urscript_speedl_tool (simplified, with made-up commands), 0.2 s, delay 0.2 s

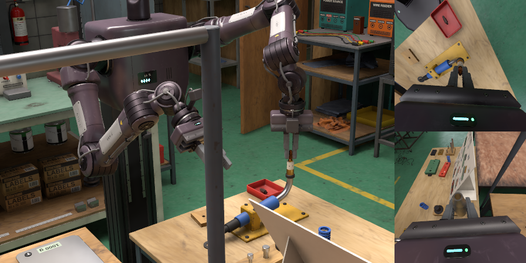R 34 480 1105, 54 59 -60, -74 0 -67, 25. L 237 571 1378, 0 100 0, 100 0 -9, 10. Base. Camera 756, -1 34 94, 100 4 0

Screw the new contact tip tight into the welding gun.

right: speedl(in_tool([0.000, 0.000, 0.000, 0.00, 0.00, 0.00]), a=5)
right: rq_move(255)
left: speedl(in_tool([0.000, 0.000, 0.000, 0.00, 0.00, 2.01]), a=5)
left: rq_move(255)
set_base([0.000, 0.000, 0.00])
